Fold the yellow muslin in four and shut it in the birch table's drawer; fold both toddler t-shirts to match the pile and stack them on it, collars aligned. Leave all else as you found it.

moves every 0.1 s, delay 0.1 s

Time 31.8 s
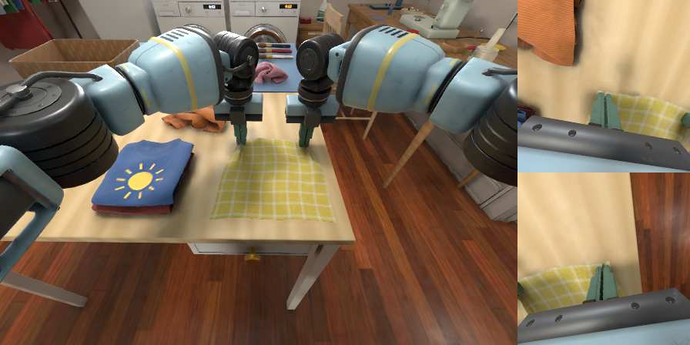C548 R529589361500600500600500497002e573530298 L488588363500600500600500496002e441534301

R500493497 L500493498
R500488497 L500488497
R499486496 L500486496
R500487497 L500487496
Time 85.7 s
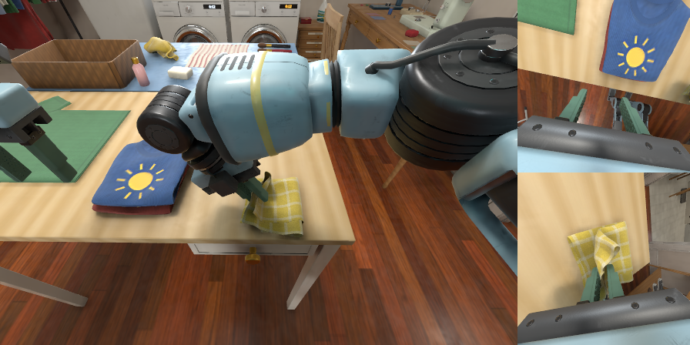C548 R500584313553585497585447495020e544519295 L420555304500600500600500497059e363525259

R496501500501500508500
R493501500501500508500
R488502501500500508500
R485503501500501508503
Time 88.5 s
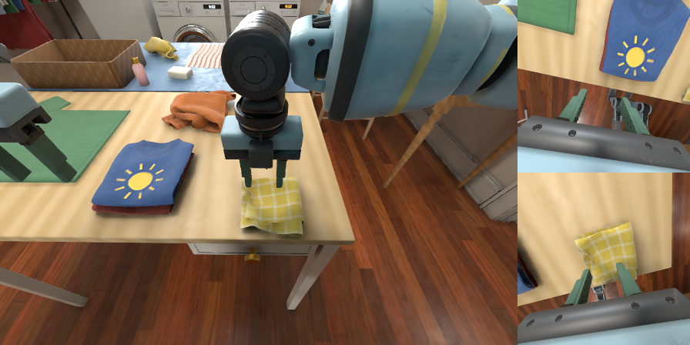C548 R505573314502600500600498494045e578516294 L420555304500600500600500497059e363525259

R526509499500500501500
R519509500500500501500
R513512500
R509515500
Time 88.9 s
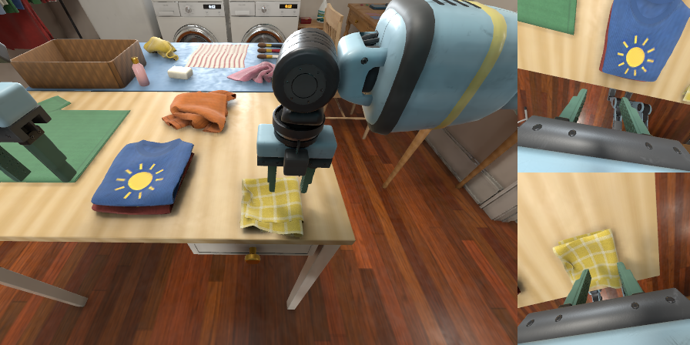C548 R514577314500600501600500494048e587518292 L420554304500600500600500497059e363525259

R506518500
R504518500
R503516499
R503514499
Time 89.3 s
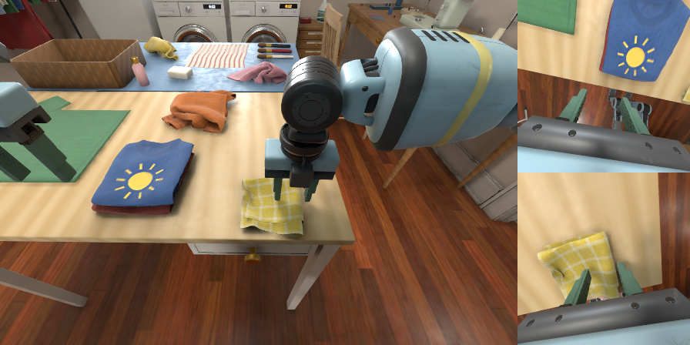C548 R516585314500600500600500494048e589522292 L420555304500600500600500497059e363525259

R501510500
R500508500
R500505500
R500503500
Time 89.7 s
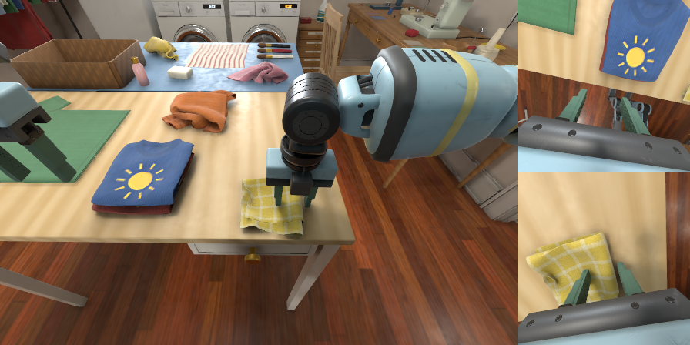C548 R516588314500600500600500493048e589524293 L420555304500600500600500497059e363525259

hold
hold
R500502500499500500496
R499502500499500500491
R498502500
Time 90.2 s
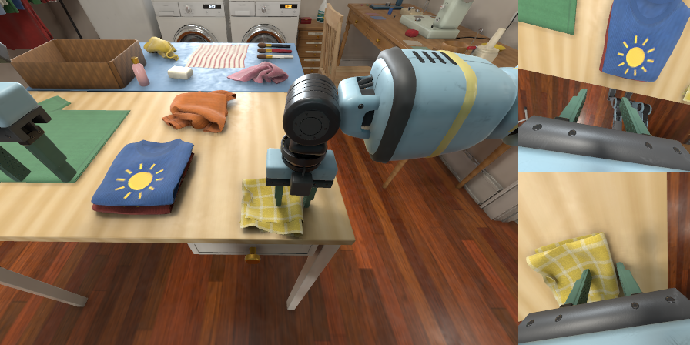C548 R516589314500600500600500494039e589524293 L420555304500600500600500497059e363525259

R499502500500500499495
R498502500e496497501
R499502500500500499495
R499502500
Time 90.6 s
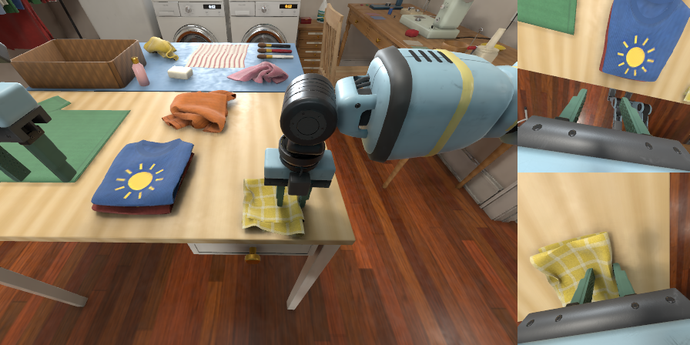C548 R515588314500600500600500494029e588523293 L420554304500600500600500497059e363525259

R499502500500500500496
R498502500
R498502500500500499495
hold
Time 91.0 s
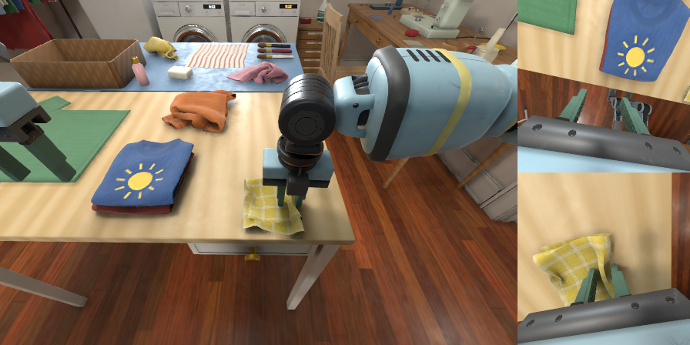C548 R514588314500600500600500494021e588523293 L420554304500600500600500497059e363525259

R499502500500500500496
R499502500
R499502500499500500495
R498502500
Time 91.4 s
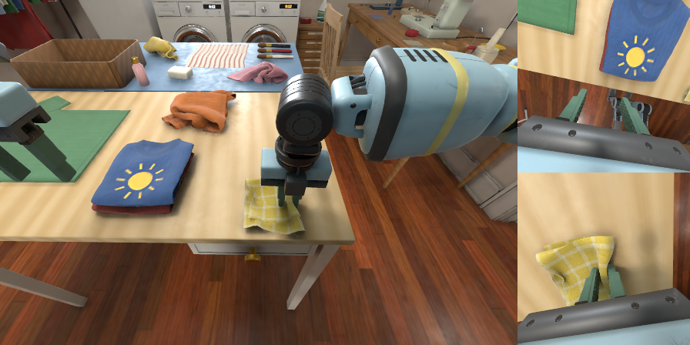C548 R514588314500600500600500494013e587523293 L420554304500600500600500497059e363525259

R498502500500500499496
R498502500
R499502500500500500496
R498502500
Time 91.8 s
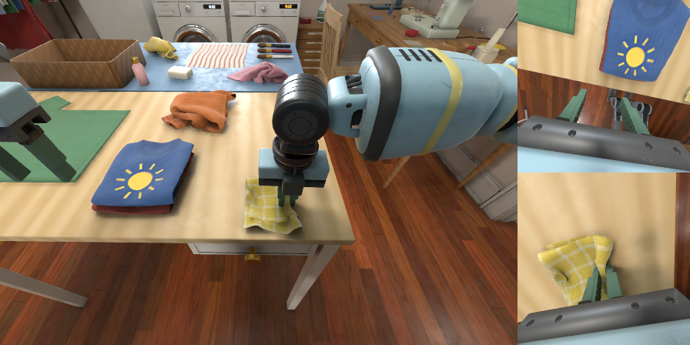C548 R513588314500600500600500494008e586523294 L420554304500600500600500497059e363525259

R498502500
R498502500
R498502500
hold
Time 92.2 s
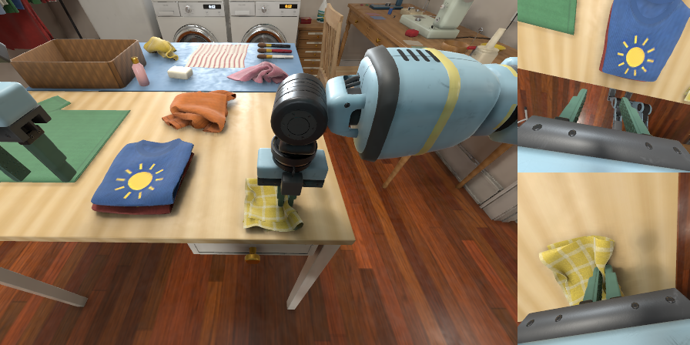C548 R512588314500600500600500494008e586523294 L420554304500600500600500497059e363525259

hold
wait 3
R498498500
R497493500
R496487501
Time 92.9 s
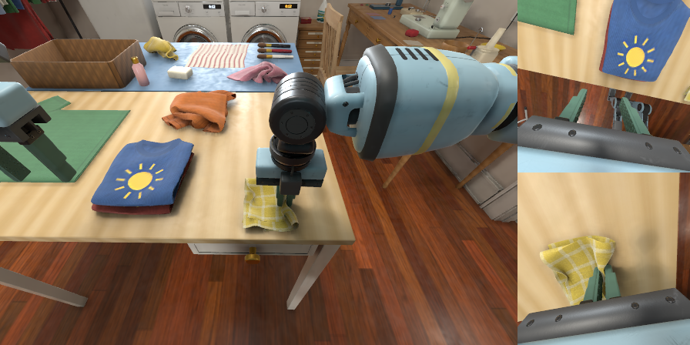C548 R512587314500600500600500494007e585523294 L420554304500600500600500497059e363525259

R496484501
R497482500
R498481500
R501478502e499486497
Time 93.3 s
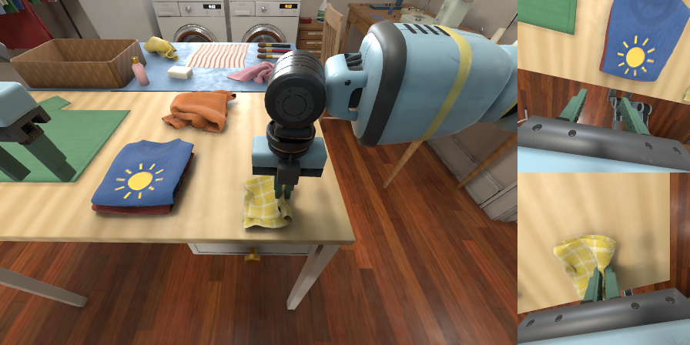C548 R510579314500600500600500494007e584519293 L420554304500600500600500497059e363525259

R504475505
R507471508
R510469511
R512468513
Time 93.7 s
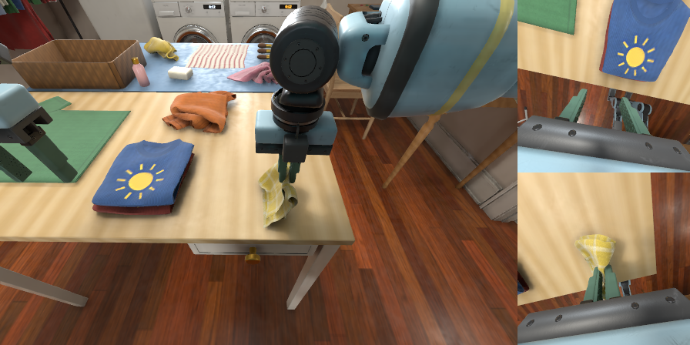C548 R513570317500600500600500494007e585515292 L420555304500600500600500497059e363526259

R512470512
R510475510
R507482508
R504490505
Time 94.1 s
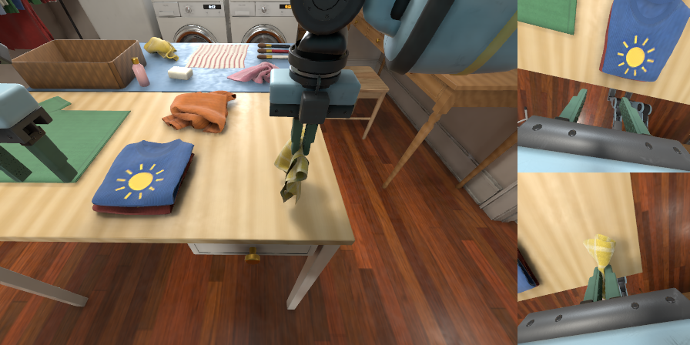C548 R517558322500600500600500494007e587511290 L420555304500600500600500497059e363526259

hold
hold
R500500500
hold
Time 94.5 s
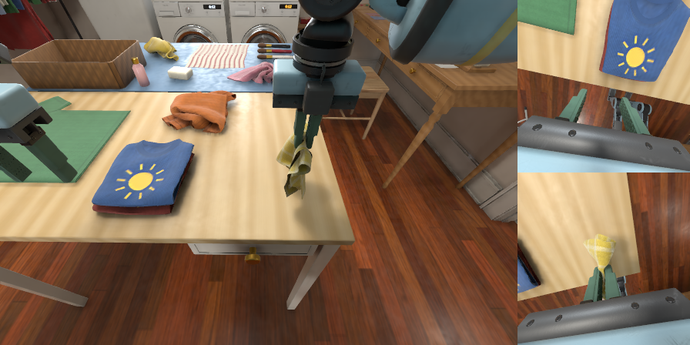C548 R518556322500600500600500494007e587510290 L420555304500600500600500497059e363525259

hold
hold
B498500500
B491500500
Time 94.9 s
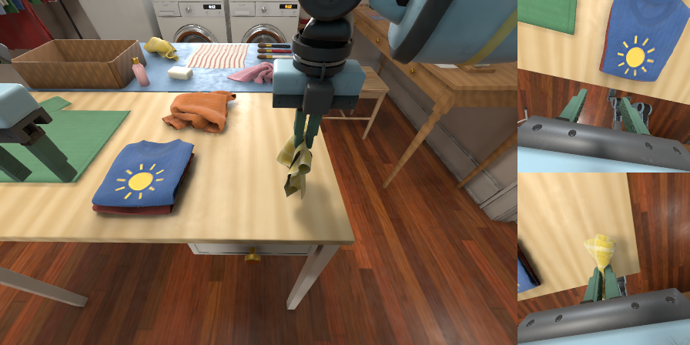C548 R518556322500600500600500494007e587510290 L420555304500600500600500497059e363525259

B478500500
B463500500
B451500500
B443499500
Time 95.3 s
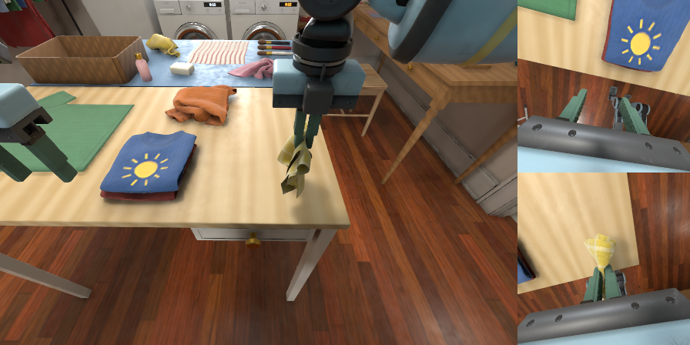C548 R518556322500600500600500494007e587510292 L420555304500600500600500497059e363525261

B440499500
B440500500
B442500500
B449500500
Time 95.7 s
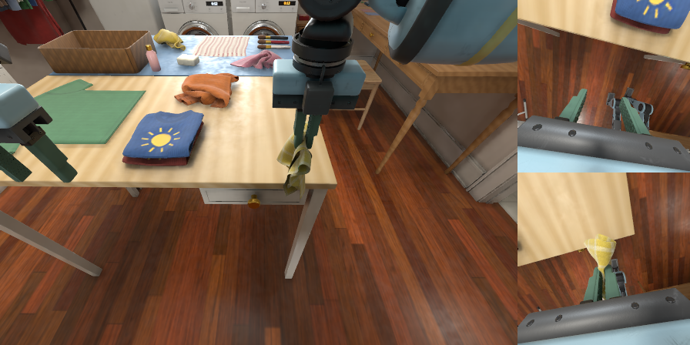C548 R518556322500600500600500494007e587510290 L420555304500600500600500497059e363526259

B459500500
B471500500
B485500500
hold
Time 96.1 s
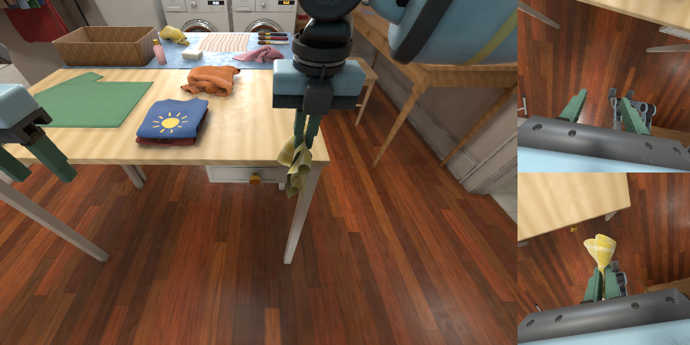C548 R518556323500600501600500494007e587510291 L420555304500600501600500497059e363526260

hold
hold
hold
hold
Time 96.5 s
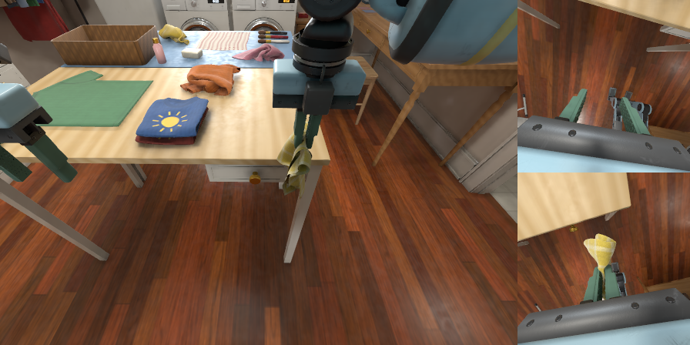C548 R518556322500600500600500494007e587510289 L420555304500600500600500497059e363525259

hold
hold
hold
hold
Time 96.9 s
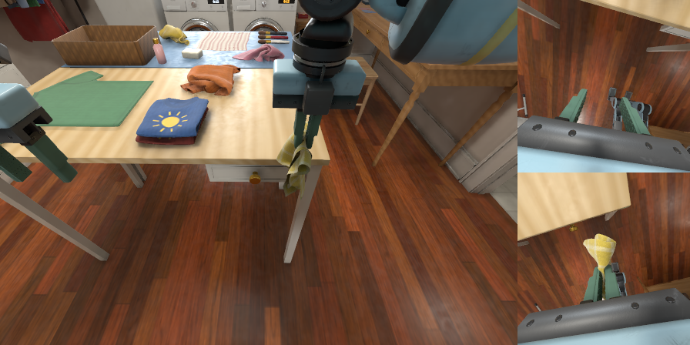C548 R518556322500600500600500494007e587510290 L420555304500600500600500497059e363525259

hold
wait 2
R503500506 L508504502502500500500
R506499513 L517509504504500500500
R508499519 L524513505506500500500
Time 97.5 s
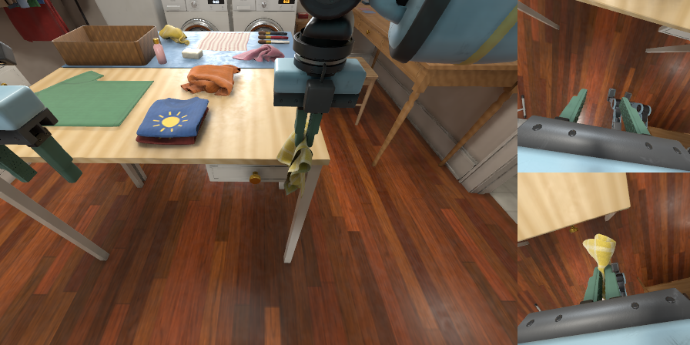C548 R519556325500600500600500494007e587511290 L424557305500600503600500498059e364526261

R509499522 L527514506507500500500
R510499524 L529515506507500500500
R511499527 L532516507507500499500
R512500528 L534517507508500499500e516500520
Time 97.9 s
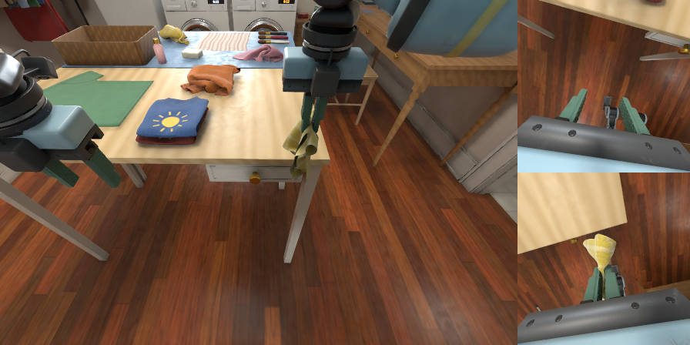C548 R523555334500600500600500494007e586512291 L434562307499599512600501498059e367526265

R511500528 L535518507509500500500e517498521
R511499527 L536518508509500500500
R511498526 L538519509509500499500
R510499523 L537520509509500499500
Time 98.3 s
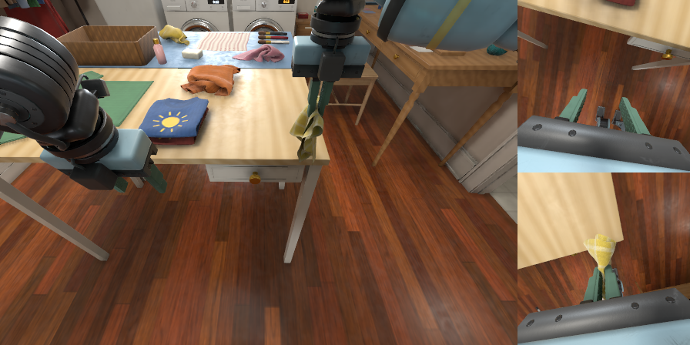C548 R528555346500600500600500494007e582513292 L450570311500597525600501498059e375527275

R508499521 L537520510510500499500
R507499517 L536521510510500500500
R505500513 L535520511510500500500
R503500507 L533520511510500499500e529508519
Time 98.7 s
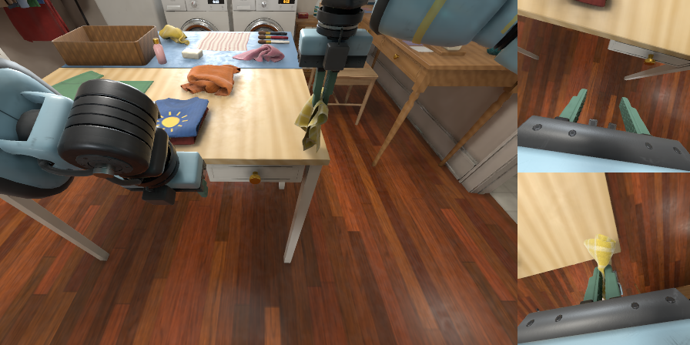C548 R532555355500600500600500494007e577515294 L468580316500592540600501499059e391532288

L531519512509500499500
L528519512509500500500
L526519513509500500500
L523519515509500500500
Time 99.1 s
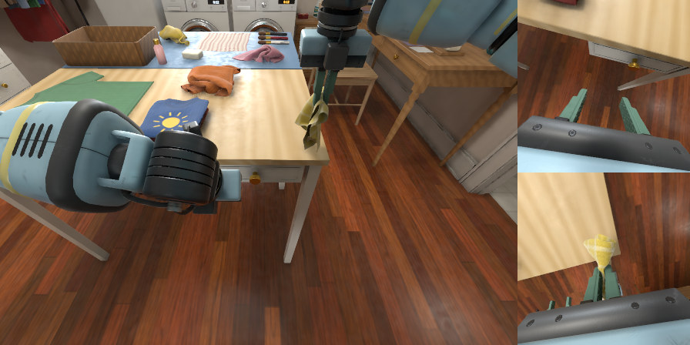C548 R532556355500600500600500494007e577515294 L480589321500586552600500499059e403536295

R500499500 L522520517509500500500
L522521519510501499500
L521521521510501499500
L519521522509500500500
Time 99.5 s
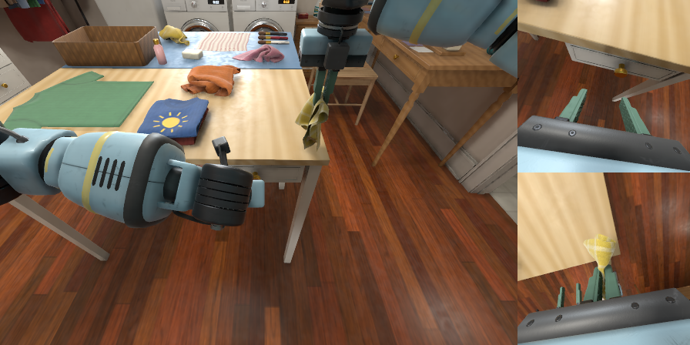C548 R532555355500600500600500494007e577515294 L490598329501577563600500499059e413543298

L517519521508500500500
L513516520506500500500
L509513519504500500500
L505510519
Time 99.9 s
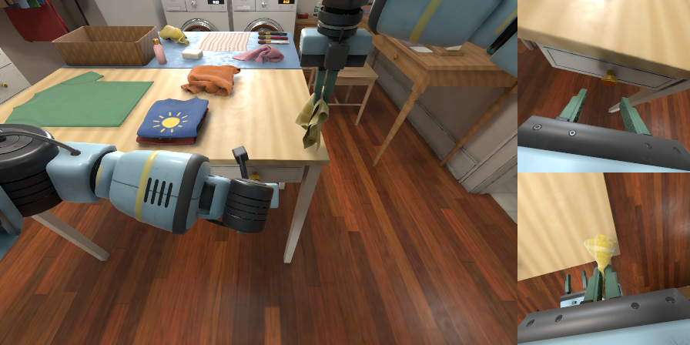C548 R532555355500600500600500494007e577515294 L496605338500572570600500499059e421548300

L502508517
L500506516
L499504515
L499503512501500500500
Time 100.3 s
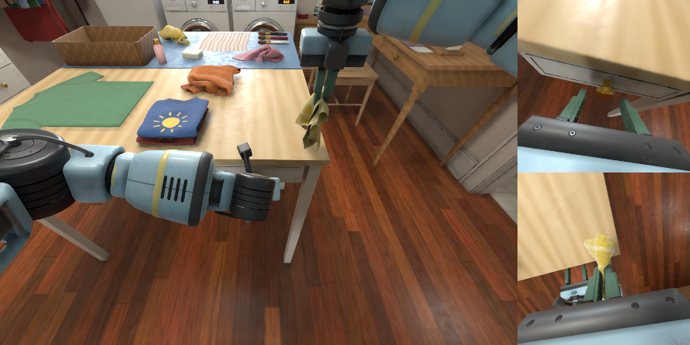C548 R532555355500600500600500494007e577515294 L497608345501571570600500499059e422549300

L499503509
L500502505
hold
hold
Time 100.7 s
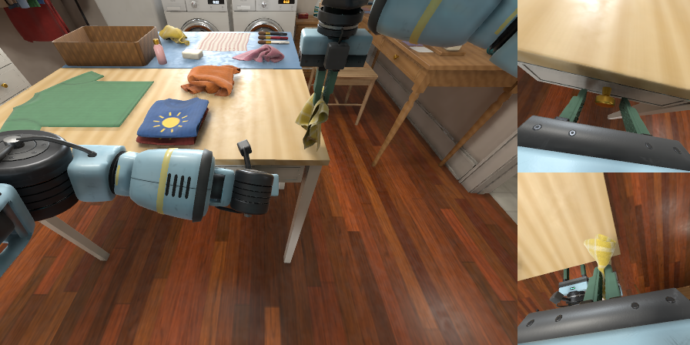C548 R532555355500600500600500494007e577515294 L496609348501571571600500499059e422550300

hold
hold
hold
R499500501
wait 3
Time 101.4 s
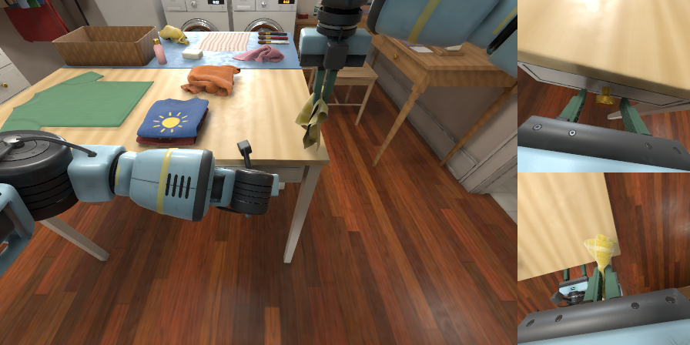C548 R532555356500600500600500494007e576515294 L496609348501571571600500499059e422550300

hold
hold
hold
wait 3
L500499500500500500491
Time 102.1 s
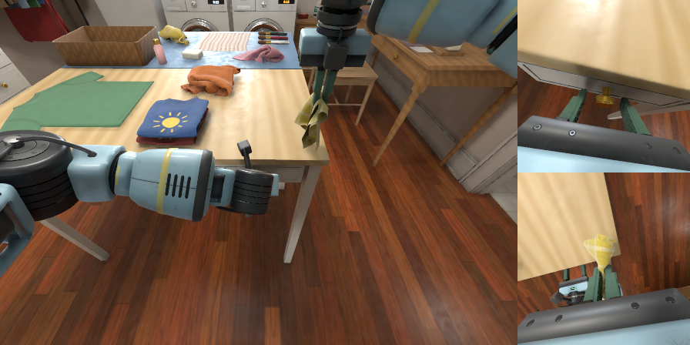C548 R532555356500600500600500494007e576515294 L496609348501571571600500499059e422550300

L501498500500500500481
L501497500
hold
L500499500
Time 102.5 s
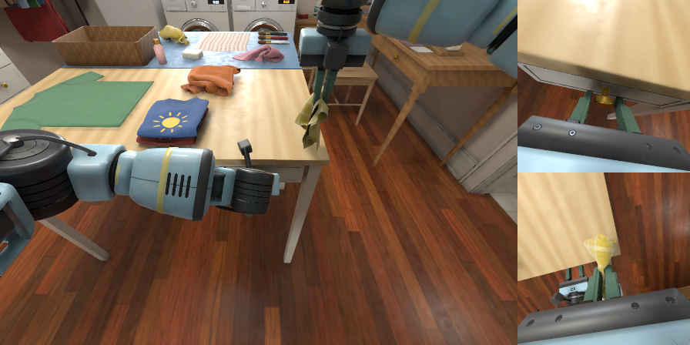C548 R532555356500600500600500494007e576515294 L497608348501571571600500499040e422549300

L500499500500500500486
hold
L500500500
hold
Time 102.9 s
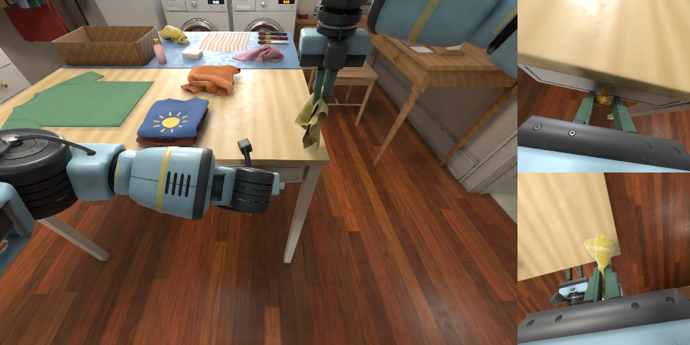C548 R532555356500600500600500494007e576515294 L497608348501571571600500499032e422549300

L500500500500500500490
L500500500500500500490
L500500500500500500490
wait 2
L500500498
L500500496
L500500492
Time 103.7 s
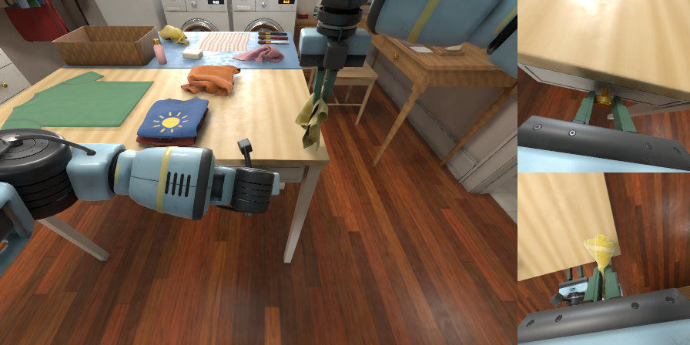C548 R532556356500600500600500494007e576515294 L497608347501571571600500499032e422549300

L500500489
L500500487
L500500488
L500500490
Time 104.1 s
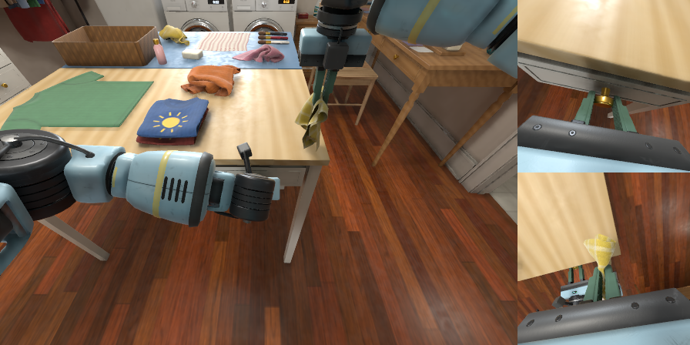C548 R532555356500600500600500494007e576515294 L496608343501571571600500499032e422549300

L500500492
hold
hold
hold
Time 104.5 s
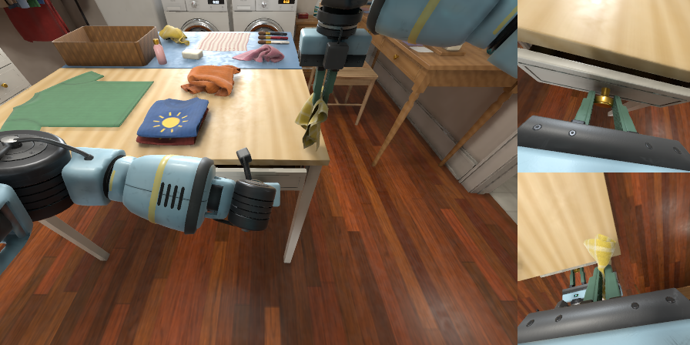C548 R532555356500600500600500494007e576515294 L496608340501571571600500499032e422550300

L500500495
L500500490
L500500486
L500500485
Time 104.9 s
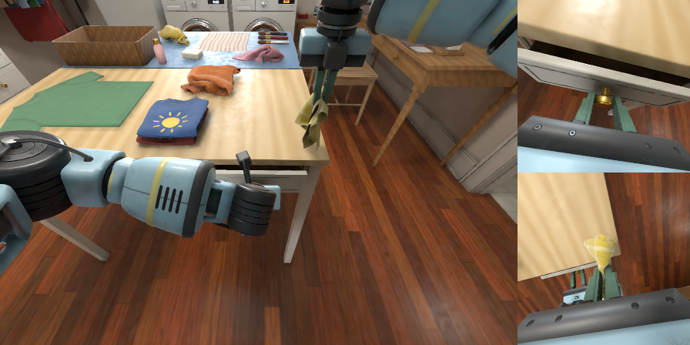C548 R532556356500600500600500494007e576515294 L496608338501570571600500499032e422550299

L500500483
L500499482
L500499481
L500499480
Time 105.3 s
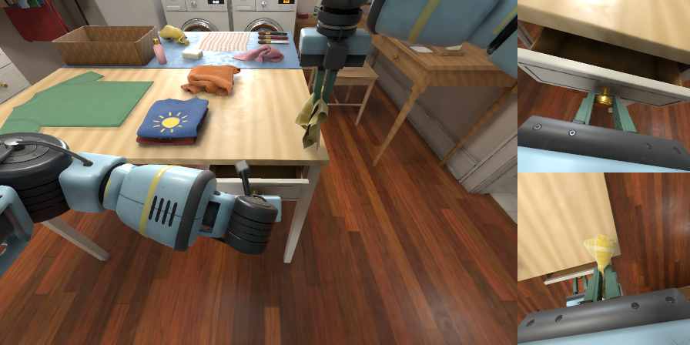C548 R532556356500600500600500494007e576515294 L496608330501571571600500499032e422550299

L500499479
L501499479
L501499479
L501499478e505499502
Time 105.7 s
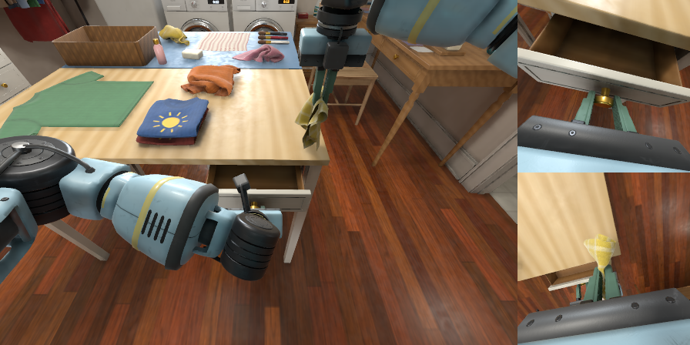C548 R532555356500600500600500494007e576515294 L496608321501570571600500499032e423552299

L501499479e509494503
Re499497499 L501499480e510487504
L501499481e511484504
L501499482e511484504
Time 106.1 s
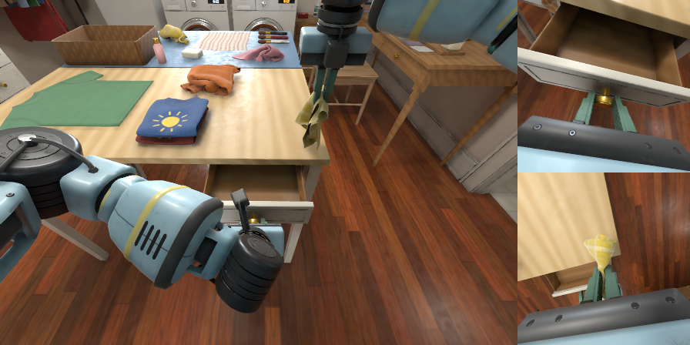C548 R532555355500600500600500494007e576514294 L496607313501570571600500499032e426549300

L501499484e511487503
L501499487e510489502
L501499489e508490502
L501499491e508493501
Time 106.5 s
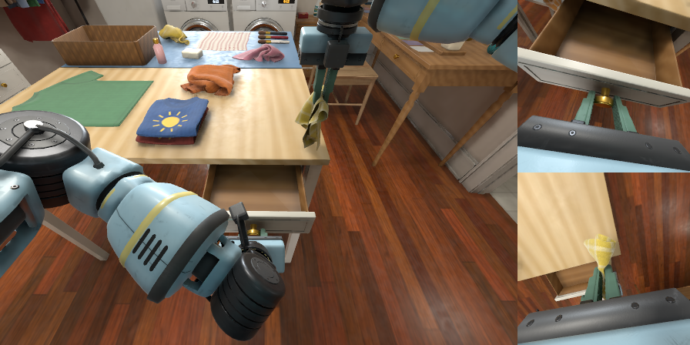C548 R532555355500600500600500494007e576514294 L496607307501570571600500499032e431543301

L501499494e505495501
hold
hold
R493500494 L501499497
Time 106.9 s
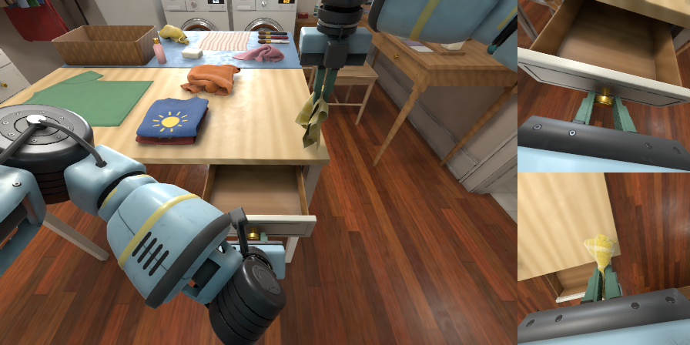C548 R532555355500600500600500494007e576514294 L496607305501571571600500499032e433542301

R486502488500499500500 L501499495
R480502483 L501499492e505496501
R477503480500499500500 L501499491e508492501
R474503478500498500500 L501499491e509491501
